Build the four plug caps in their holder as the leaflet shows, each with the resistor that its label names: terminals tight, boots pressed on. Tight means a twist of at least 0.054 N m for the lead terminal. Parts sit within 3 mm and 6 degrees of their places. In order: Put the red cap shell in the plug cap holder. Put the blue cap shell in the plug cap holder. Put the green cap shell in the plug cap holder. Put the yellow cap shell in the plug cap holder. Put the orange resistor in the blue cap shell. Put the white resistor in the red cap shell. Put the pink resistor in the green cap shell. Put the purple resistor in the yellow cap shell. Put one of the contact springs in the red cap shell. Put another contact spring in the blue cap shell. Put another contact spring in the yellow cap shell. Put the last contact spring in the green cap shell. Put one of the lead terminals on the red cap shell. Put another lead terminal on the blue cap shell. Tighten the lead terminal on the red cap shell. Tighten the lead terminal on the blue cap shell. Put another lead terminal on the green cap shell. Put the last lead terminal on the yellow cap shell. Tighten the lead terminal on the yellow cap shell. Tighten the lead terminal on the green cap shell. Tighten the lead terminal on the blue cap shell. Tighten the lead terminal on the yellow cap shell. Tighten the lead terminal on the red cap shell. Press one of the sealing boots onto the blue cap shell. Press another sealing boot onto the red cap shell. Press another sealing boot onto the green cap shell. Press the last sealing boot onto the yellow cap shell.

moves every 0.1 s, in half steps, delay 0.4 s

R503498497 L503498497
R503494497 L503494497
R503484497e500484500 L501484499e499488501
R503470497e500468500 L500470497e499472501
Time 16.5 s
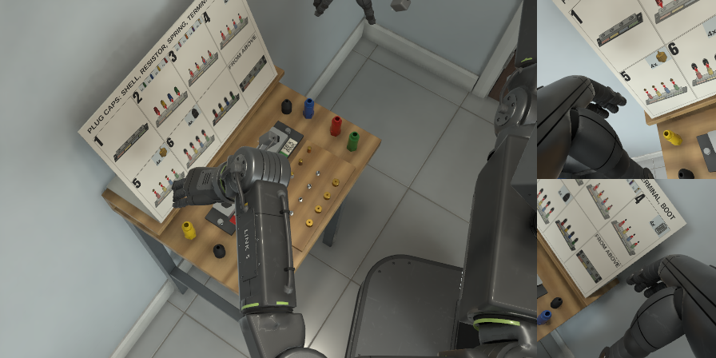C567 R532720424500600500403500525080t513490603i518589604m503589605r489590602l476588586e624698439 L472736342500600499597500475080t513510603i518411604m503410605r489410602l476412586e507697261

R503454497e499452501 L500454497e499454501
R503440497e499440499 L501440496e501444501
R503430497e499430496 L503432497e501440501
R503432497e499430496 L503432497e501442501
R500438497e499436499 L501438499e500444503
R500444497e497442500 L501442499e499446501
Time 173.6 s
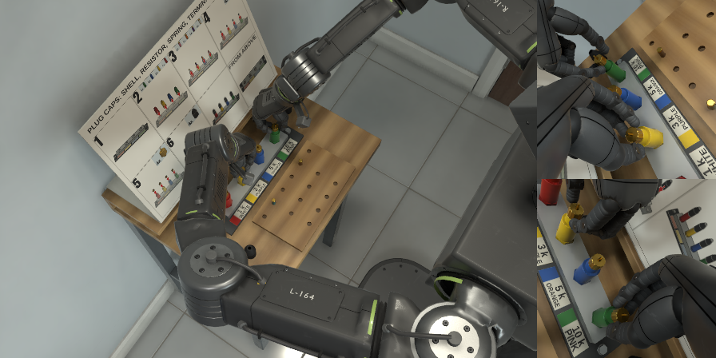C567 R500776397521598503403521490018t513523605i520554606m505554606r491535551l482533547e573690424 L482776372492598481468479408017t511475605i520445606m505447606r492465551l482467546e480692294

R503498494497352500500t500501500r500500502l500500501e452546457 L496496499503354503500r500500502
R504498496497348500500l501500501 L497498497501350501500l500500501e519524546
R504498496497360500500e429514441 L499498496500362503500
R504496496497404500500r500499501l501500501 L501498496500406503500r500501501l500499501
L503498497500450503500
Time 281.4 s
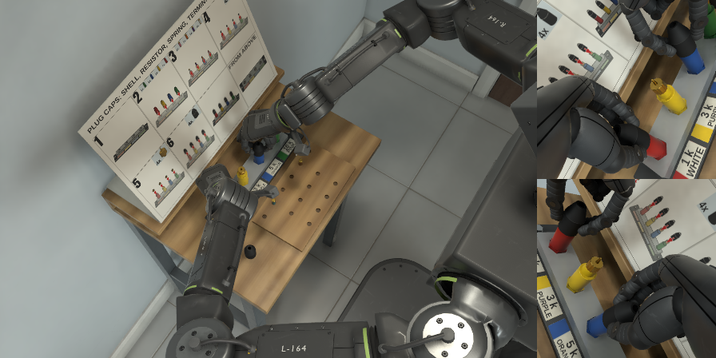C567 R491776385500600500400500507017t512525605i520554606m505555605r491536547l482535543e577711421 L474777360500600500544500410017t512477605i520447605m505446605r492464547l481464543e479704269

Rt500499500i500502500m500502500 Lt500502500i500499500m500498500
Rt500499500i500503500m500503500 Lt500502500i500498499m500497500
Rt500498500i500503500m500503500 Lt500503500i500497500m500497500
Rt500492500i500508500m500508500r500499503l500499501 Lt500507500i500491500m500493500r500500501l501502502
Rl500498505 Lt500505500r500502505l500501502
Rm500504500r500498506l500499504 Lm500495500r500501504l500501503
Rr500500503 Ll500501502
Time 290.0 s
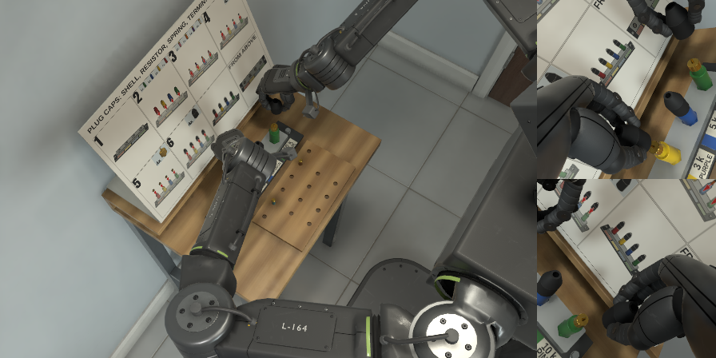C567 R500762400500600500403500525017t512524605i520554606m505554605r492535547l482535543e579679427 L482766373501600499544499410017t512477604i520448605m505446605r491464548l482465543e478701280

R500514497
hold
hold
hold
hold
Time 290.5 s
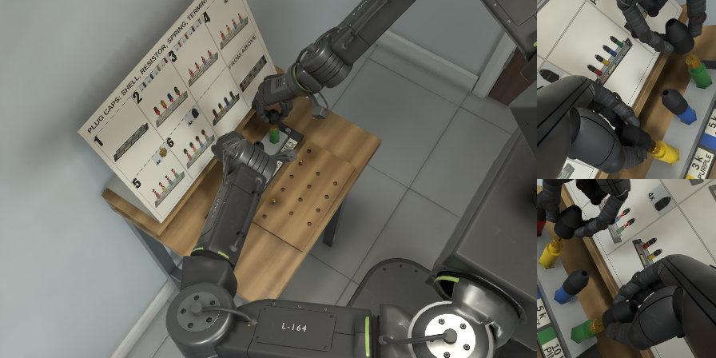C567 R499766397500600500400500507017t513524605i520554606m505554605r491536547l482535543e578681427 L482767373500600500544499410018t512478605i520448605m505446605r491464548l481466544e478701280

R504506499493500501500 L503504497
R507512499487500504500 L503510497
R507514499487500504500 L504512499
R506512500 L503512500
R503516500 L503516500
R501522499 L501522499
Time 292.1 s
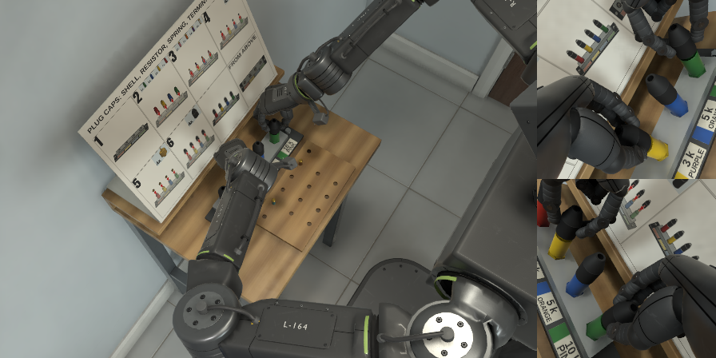C567 R499776397498600493400499507017t513524605i520554606m505554605r491536547l482535543e579690427 L482776373500600499544499410018t512478605i520448605m505446605r491464549l481466544e480707281

R503500500 L501498499t502491498i499505499
R503496500 L501494499r500500499
R503492500 L501490499i499505498l500499499
R501488499 L501486499t501493498
R501488499 Lt500494499i499504499m500502500
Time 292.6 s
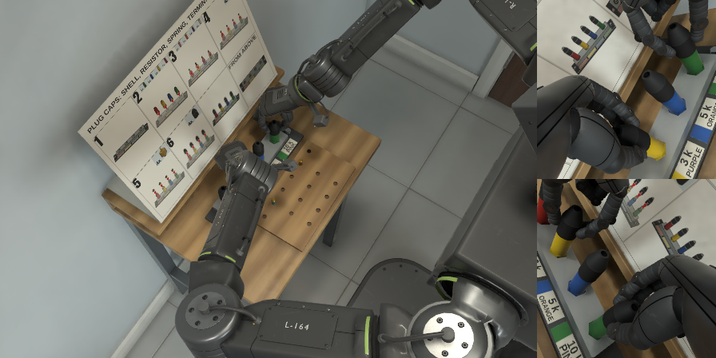C567 R499777397498600493400498507017t513524605i520553606m505554604r491536547l482535543e579691427 L482777373500600500544500410017t512477605i520448605m505446605r491464549l482466544e480707281

Lr500500501l500501501
hold
hold
hold
R501502499 L501502499
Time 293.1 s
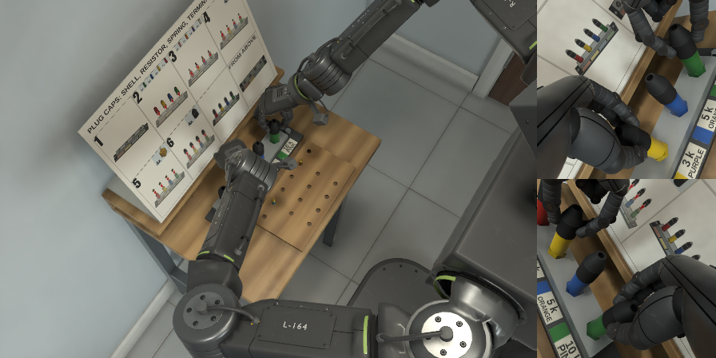C567 R499775397498600493400499507017t513524605i520554606m505554605r491536547l482535543e579690427 L482775373500600500544500410018t513478605i520448605m505446605r491464548l482465543e480706281

R503506497 L501506499
R503508497 L501510499
R501508499 L501508499
R501504499
hold
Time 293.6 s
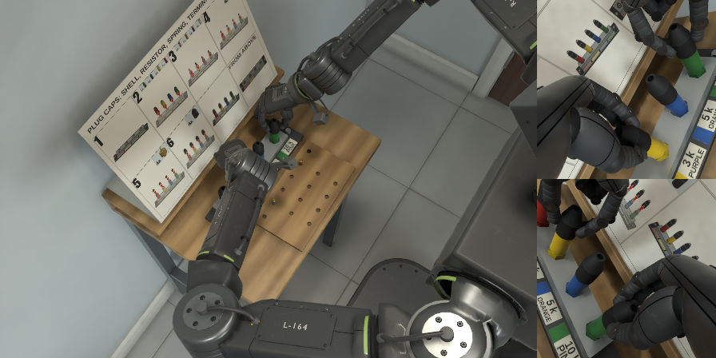C567 R499775397498600493400499507017t513524605i520554606m505554605r491536547l482535543e579690427 L482775373500600500544499410018t512478605i520448606m505446606r491464549l481466544e480707281

hold
hold
Rt501506499i499496499m500499500 Lt501497499i500502499m500501499
Rt500499500i500499500m500499500 Lt500499500i500500501m500501500
Ri500501500m500501500 Lt500501500i500499500m500499500
Rt500499500i500502500m500502500 Lt500502500i500498500m500498500
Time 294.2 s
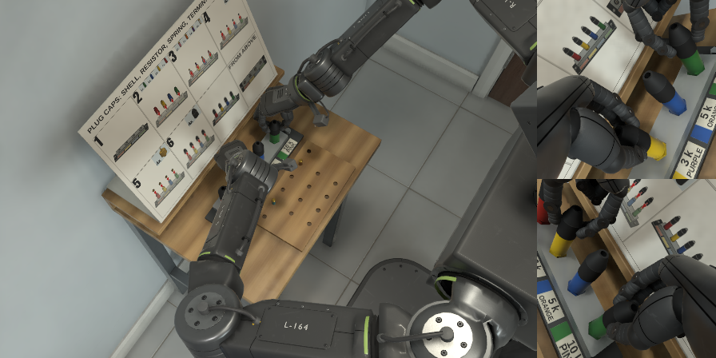C567 R499776397498600493400498507018t513524605i520554606m505554605r491536547l482535543e579691427 L482776373500600500544499410018t512478605i520448605m505446605r491464549l481466544e480707281

Rt500498500i500503500m500503500 Lt500502500i500498499m500497500
Rt500497500i500503500m500503500 L501500499t500503500i500497500m500497500
Rt500492499i499509499m500508500r500500501l500499502 Lt500507500i500490500m500492500r500501502l500501502
Rt500489499i499512499m500513500r500499505 Lt500512500i500486500m500488500r500502503l501501503
Rt500488499i500512499m500513500l501498504 Li500487500m500488500r500501502
Rt500492500m500507500r500499502l500500503 Lr500500502l500500503
Rt500496500i500503500r500500502l500500503 Lr500500502
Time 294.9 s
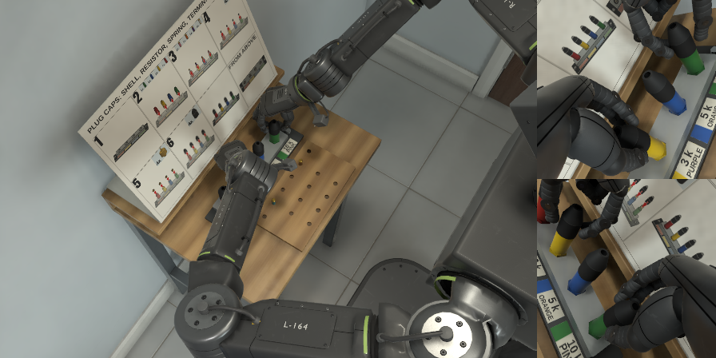C567 R499777397498600493400499507027t512519605i520559606m505559605r491536548l482535543e579691427 L482777373500600500544499410028t512482605i520442606m505441606r491464549l481466545e480707281

Rl500500502
Lr500500502l501500501
Rr500500502
R501490499l500500501 L503490497r500500502l501500501
R501476499 L503474497e494482500
R501448499e500454503 L501448496e489466494
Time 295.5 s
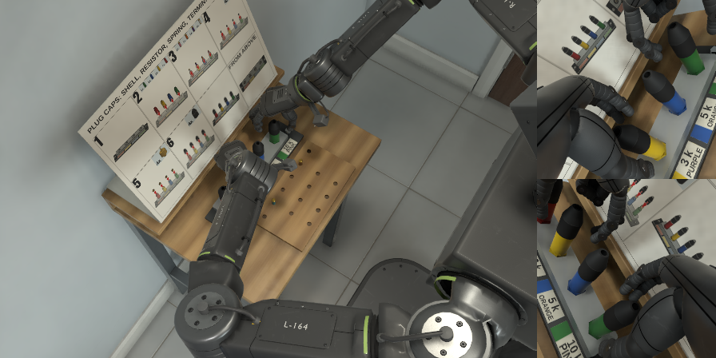C567 R499777397498600493400499507051t512508604i520571605m505571605r491535553l482533549e579691427 L482777373500600500544499410050t512492605i520430606m505429606r492466554l482467549e480707281

R504416499r500499501e507432504 L500416494e485448490
R521392502501492499500e532424513 L500392480500506500500e482438470
R547380505503480500500e569430522 L501380455500516500500e482428445
R580386511504462499500l501499500e607446530 L498386421500528500500e486424405
R612404517507446499500e637466531 L496402387500538500500e493430373
R627432519507438499500e650496525 L495430363500546500500e510444353
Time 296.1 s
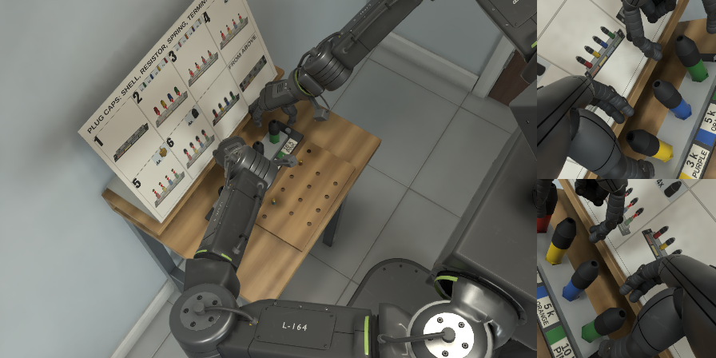C567 R500767397498600494400498507051t512508604i520571605m505571605r491534555l481534549e581682428 L482767372500600500544500410050t512493605i520430606m505429606r492466555l482467550e478700279

R627460519507438499500e643512515 L493462350500550500500
R606486514506448500500e607516504 L493484353501550499500
R572508508503464500500 L493496367500546497500
R538522505501480499500l500500501 L494506394500536497500
R517528503 L495518429499524499500
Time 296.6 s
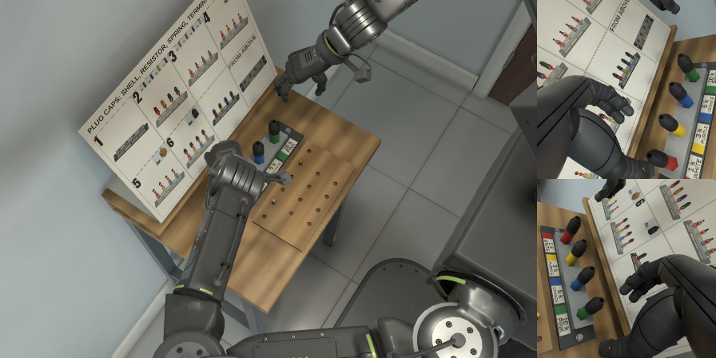C567 R519747401499600498403499476051t512508604i520571605m505571605r491533556l482533550e609676434 L481747352499600500522500402050t512492605i520429606m505429606r492466555l482467550e478687253

R507526502 L499526462499514499500
L500528483
L502520493
L503512497
hold
